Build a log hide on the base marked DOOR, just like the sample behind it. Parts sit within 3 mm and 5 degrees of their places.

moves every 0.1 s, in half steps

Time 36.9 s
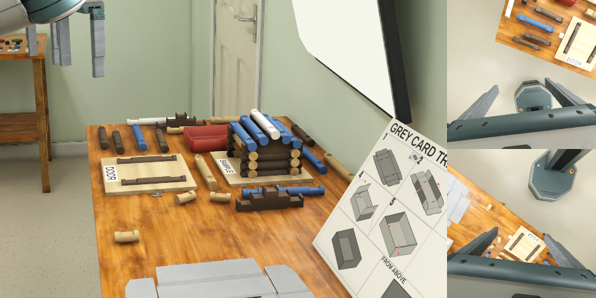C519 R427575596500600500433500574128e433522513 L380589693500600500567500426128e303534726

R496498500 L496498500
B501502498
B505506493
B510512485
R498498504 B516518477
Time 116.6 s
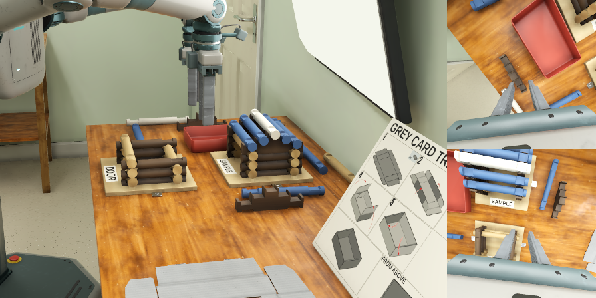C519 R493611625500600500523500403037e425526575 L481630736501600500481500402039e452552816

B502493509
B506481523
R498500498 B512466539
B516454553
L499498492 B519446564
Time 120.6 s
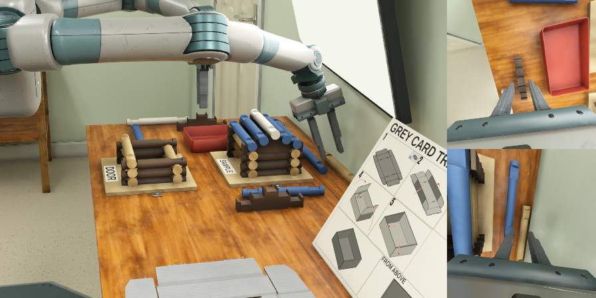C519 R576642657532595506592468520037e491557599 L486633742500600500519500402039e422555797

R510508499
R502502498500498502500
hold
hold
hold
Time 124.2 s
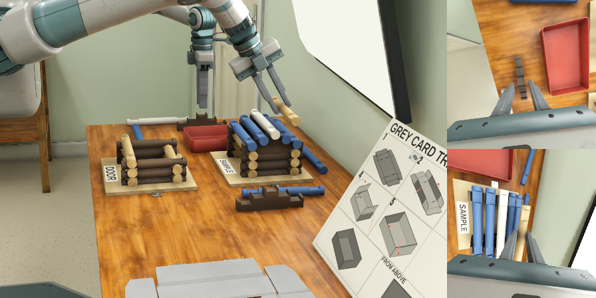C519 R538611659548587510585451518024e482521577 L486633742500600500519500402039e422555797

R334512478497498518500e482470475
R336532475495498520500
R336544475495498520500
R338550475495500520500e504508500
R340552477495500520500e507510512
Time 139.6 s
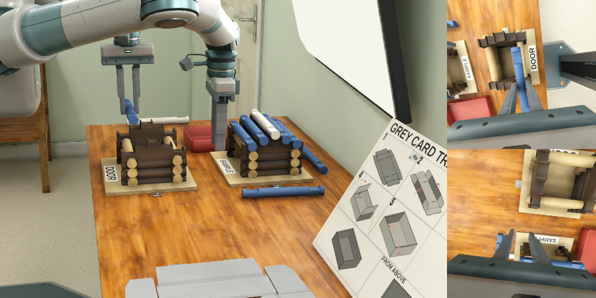C519 R503628624498600499481500598040e476530550 L443616653502600497403501477022e459539737

R628534439 L501538400504500502500
R631532455500504498500 L498542438504500502500
R628530467500504496500e524540528 L498536468
R615526478500504496500e527534540 L497522490
R595522485500504496500 L498510498500500500500
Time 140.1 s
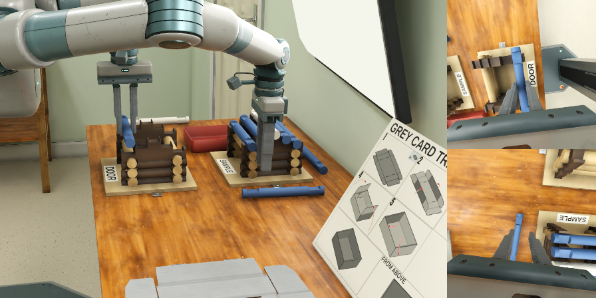C519 R530635613498600499484500599040e479539552 L443623638500600500403500477022e462544720

R568514493
R546508497502502496500
hold
hold
hold
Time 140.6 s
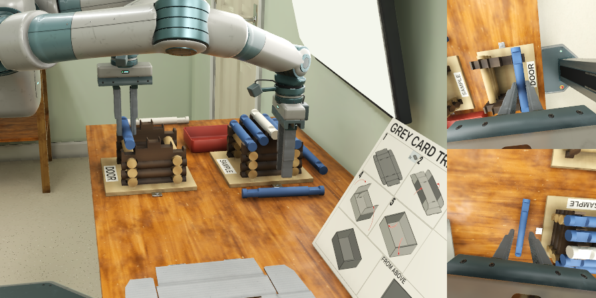C519 R540637612499600500485500599040e482542555 L443624638500600500403500477022e462544720

hold
hold
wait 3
R498496504 L496498504
hold
hold
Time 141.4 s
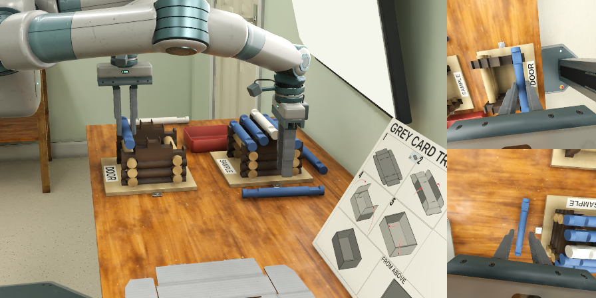C519 R540637612500600500485500599040e482542556 L443624639500600500403500477022e462544720

hold
hold
L498508502
L498518502
L498526502
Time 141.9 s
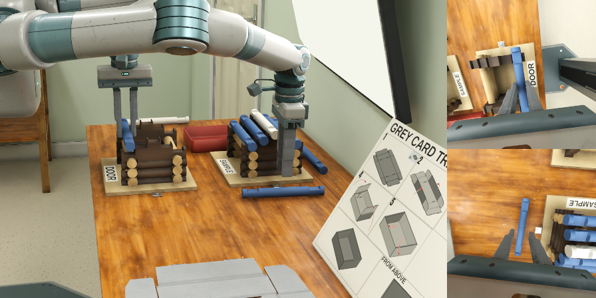C519 R540637612500600500485500599040e482542556 L443626639500600500403500477022e462545720

R498500502 L498526502
R498518502 L498520500
R496540502 L496514500
R496556500 L496508502
R496562500 L498504502500500500511
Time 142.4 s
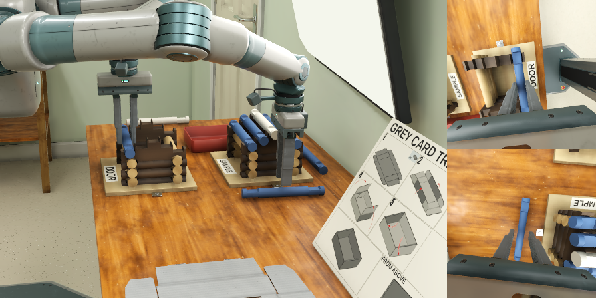C519 R540644612500600500485500599040e483545556 L443630639500600500403500477022e463548720

R498552500 L498498502
R496540502
R498520502 L498492500
R496508502498500500460 L498490500e498488498
R498500500e505498510 L498484500e496484502
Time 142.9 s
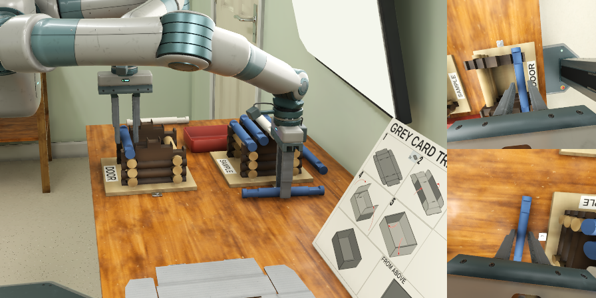C519 R540651612500600500485500599023e484550557 L443629639500600500403500477033e463548720

R500498502 L498478502e498484506
L500464506
R500496502 L509454511500500500506
L526454524500502500500
R498494500 L543458539
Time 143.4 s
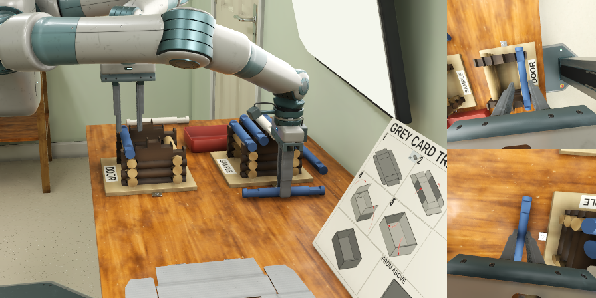C519 R540651612499600499485500599023e484549558 L446621641500600500403500478039e462543722

R496484502 L566466558500504500500
R492472503500504498500 L583470572500504498500
R470460508500518500500 L594478582502506498500
R443450514500534500500 L596486587
R409442522500554502500 L596496587502506498500
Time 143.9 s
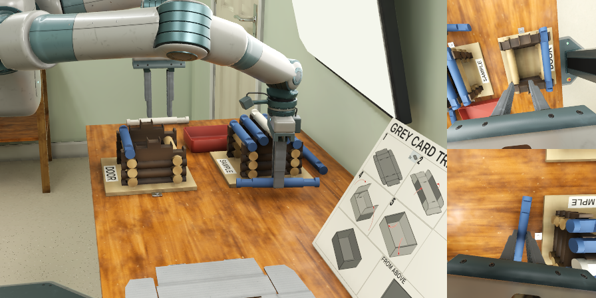C519 R535644614500600500497500600023e482545556 L464617657500600501402500481039e459542739

R384440530500568502500e476456466 L596504589502504496500
R368438539500578504500e478464469 L598512589502506496500e481516566
R365438550500582504500 L598518589502504494500
R368440561500582504500 L598522587500506496500
R373442573500582504500 L596524589500504494500
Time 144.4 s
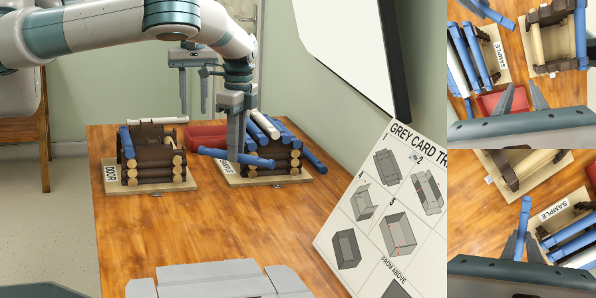C519 R508632624500600500552500586023e477535550 L485620675502600501401502485039e455546753

R377444583502582504500 L596524589500506494500
R380446589502584502500e504442556 L596524589502506494500
R380452587502582502500e503436568 L596524587
R381464582500578500500e505440578 L596524587502504496500e493520517
R390482564498564500500e507454574 L596524587502504494500e495520514
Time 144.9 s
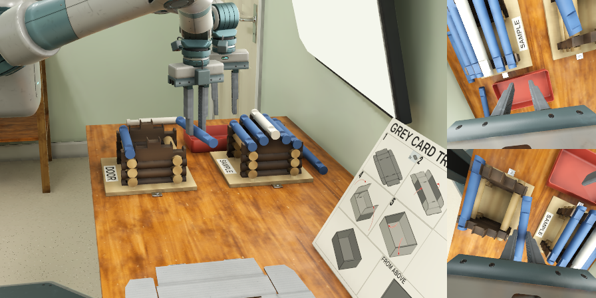C519 R484622641500600501591499542023e477522561 L506626694504600501401504489039e452551760

R403498547498550500500e509470566 L596524587500506494500e499522508
R426508525498532502500e507484548 L596524585500506494500e502526500
R449510512498520502500 L596524585502506494500e505524492
R472506504 L598522585502506494500
R486502501 L596522584502504494500
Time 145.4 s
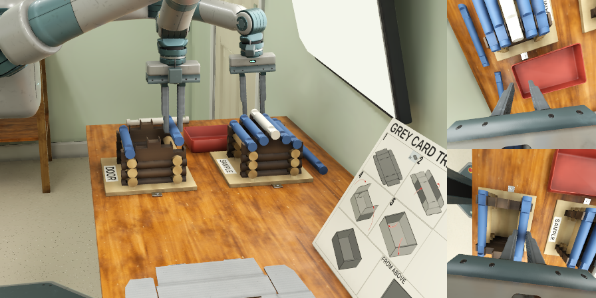C519 R471624646500600499597500523023e478517571 L527631712507600500400507493039e452556761

R494498500 L592522580502504494500
L583520574502504494500
L571516563
L558512550500504496500
L540508533
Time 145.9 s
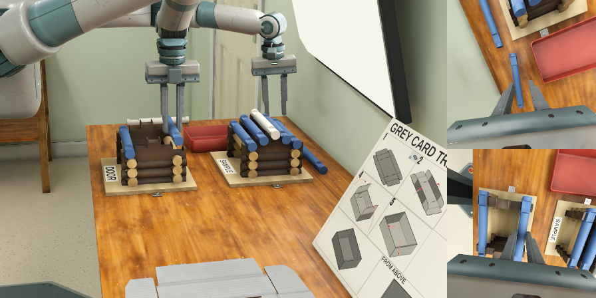C519 R471624646500600499597501523023e478517571 L544635727509600500400509496039e456562753

L527504520
L513502509502500496500
hold
hold
hold
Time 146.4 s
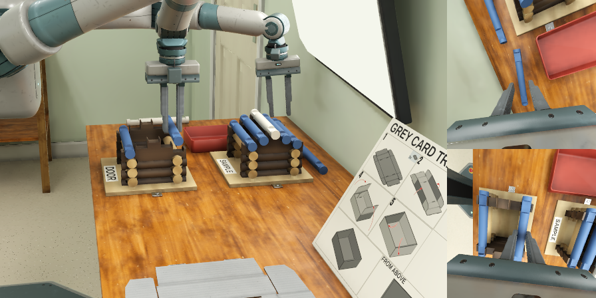C519 R471624646500600500597501523023e478517571 L546636729510599500401510496039e457563751

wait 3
L498496498
R498500498
hold
hold
R498498500
hold
hold
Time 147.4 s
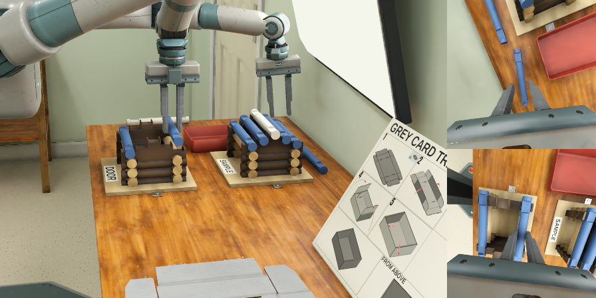C519 R471624645500600499597501523023e478517571 L547636729510599501401510496039e457563750

R498508500 L500520500
R498518500 L502542500e510524475
R498526500 L504560500
R498526500 L504562500
R498522498 L502554498
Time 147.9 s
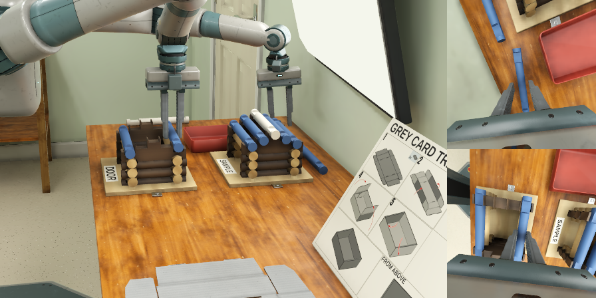C519 R471628645499600499597501523023e480519572 L548646729510600501401510496039e458567748

R498514500 L500540500
R498508500
R498502500500500498511 L498508500
hold
R498496500 L498498498500500500460
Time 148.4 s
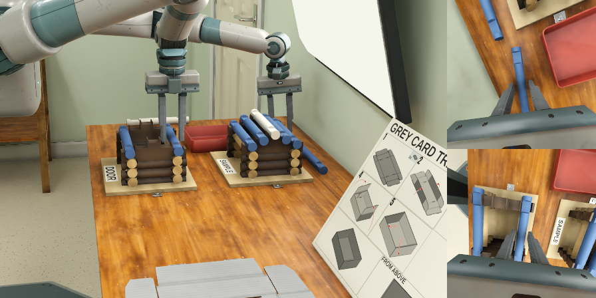C519 R471630645500600499597500523034e481521572 L548650729510599501401510496039e458571746

R498494500500500500500
R498490500
R498486500 L496498498
R498478500
R500464500
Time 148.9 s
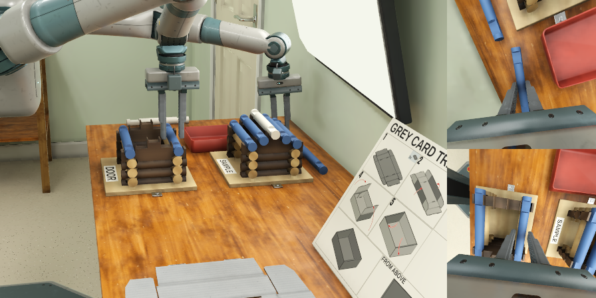C519 R471627645500600500597500523034e480520572 L548650728510599501401510496023e458571746

R506454500500500500506 L496496500
R524456500 L496488500
R546464499e493496484 L494480498
R576470499e497502486 L483464493
R596474499e501508488 L471452488498498500500
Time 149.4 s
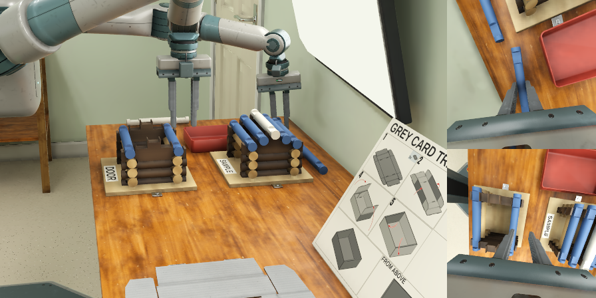C519 R480619645500600500597500523040e478517568 L547647728510599501401510496023e458569747

R612474498e506516494 L452438479496496500500
R618476498e508518501 L436430470494494500500
R622476497e506510506 L421422463492494503500e469452568
R620476498e513522515 L413420460492494503500e468450564
R614476498e517524521 L407422456492494505500e466452555
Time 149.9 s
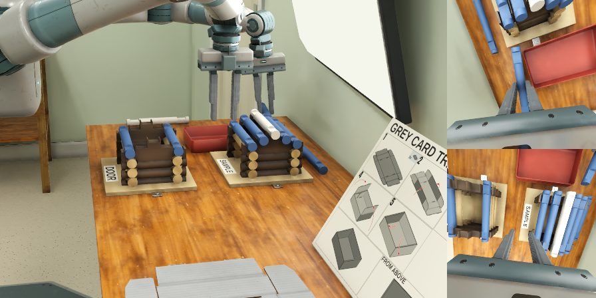C519 R506614645499600500597501523040e479519568 L533632721511599497401511492023e452559762

R604480499e518526525 L405426455492496505500e469458548
R588482500 L404432449494496504500
R570486499 L404438443494498504500
R550488501 L405446434496498504500
R532492498 L405452426496498504500
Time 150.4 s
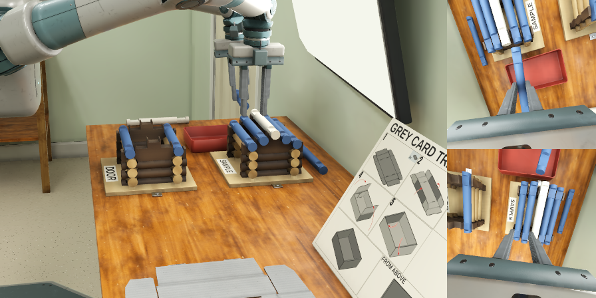C519 R522611644499600500597501523040e482523572 L513619709509599494401509489023e445551772

R516496499 L408460418498496504500e501472492
L412468412498496504500e509474481
L413476408500496506500e518476467
L415482406500496506500e521480460
L417486404500496506500
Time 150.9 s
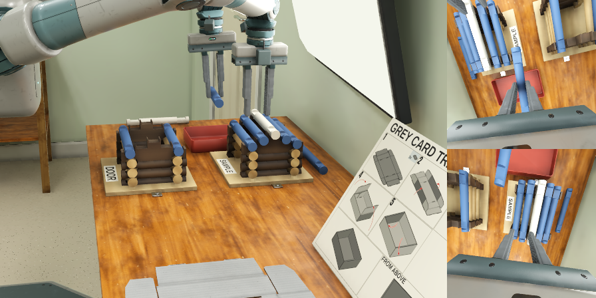C519 R524611644500600500597500523040e482524573 L495613691507600495401506486023e446545768

L419488403500496504500
L419490403502496504500
L417490404502496504500
L417492404502496504500
L417492406500496504500e529482424
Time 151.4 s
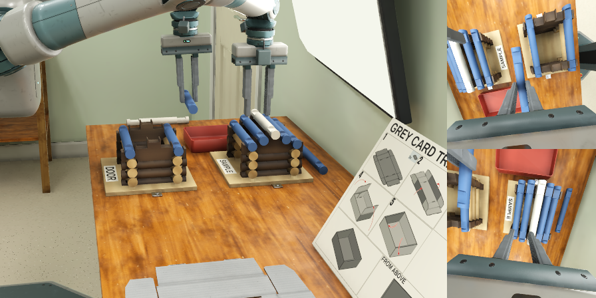C519 R524611644500600500597500523040e482524573 L478611670505600497402504483023e452541756

L417494406500496504500e527480422
L417496408500496504500
L417502408502496504500
L417508410502496504500
L422520419502496504500
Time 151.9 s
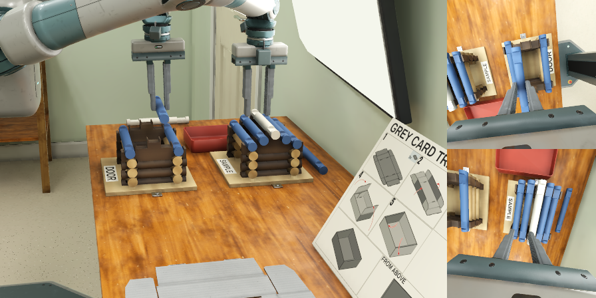C519 R524611644500600500597500523040e482524573 L461612650503600498402502480023e458537738

L429528433502496504500
L440534450502496504500
L453534465
L466528478500498502500
L477520488
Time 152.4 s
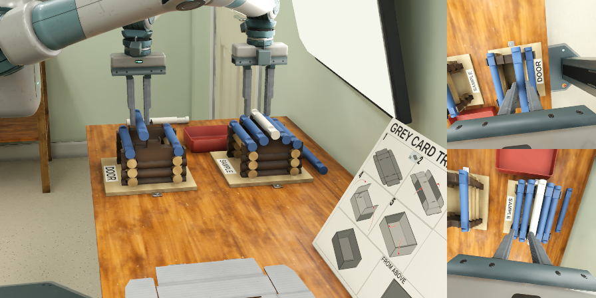C519 R524611644500600500597500523040e482524573 L451619641501600500403501477023e461539724

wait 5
L498498500
hold
hold
hold
hold
R498496502 L498498502
hold
hold
hold
R496498502
hold
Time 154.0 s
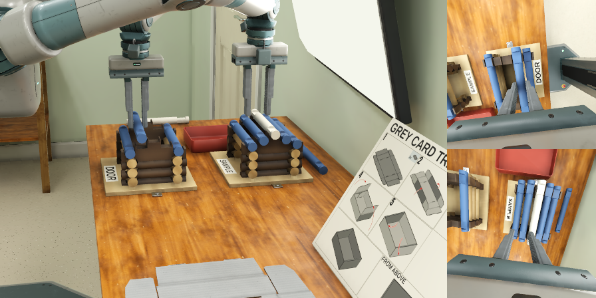C519 R524611644500600500597500523040e482524573 L450620640500600500403500477023e461540723

hold
hold
L498508502
R500498502 L498518504
R509498507500500498500 L496526504e502514500
R521498517502500496500 L496526502
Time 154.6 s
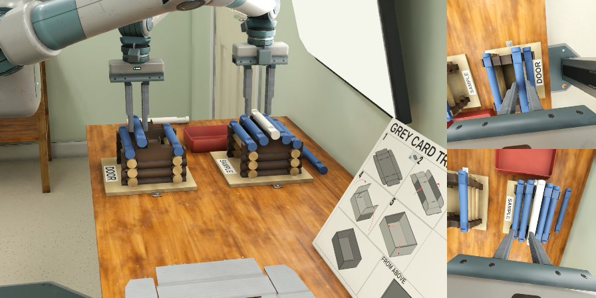C519 R525611645500600500597500523040e482524573 L450623641500600500403500477023e461542723

R546500533503500490500 L496522500
R572502549503500484500 L498516500
R599508567504500478500e520520579
R614516580504502474500 L498502502500500500510
R622532586504502472500 L498498502500500500505
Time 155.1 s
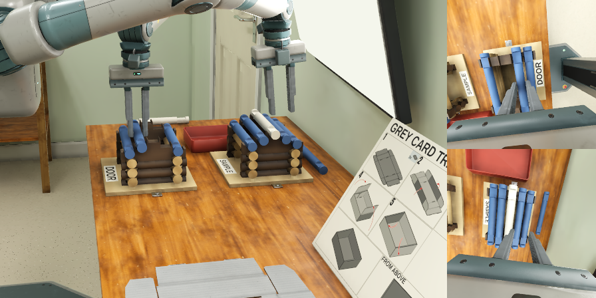C519 R543613657513599502597487522040e485527585 L450626641500600500403500477033e462543723

R618546584504500472500
R597564575504500474500 L498494500
R573576565505500480500 L498490500
R544584549503500492500 L498478500
R523584537500500504500 L498468504
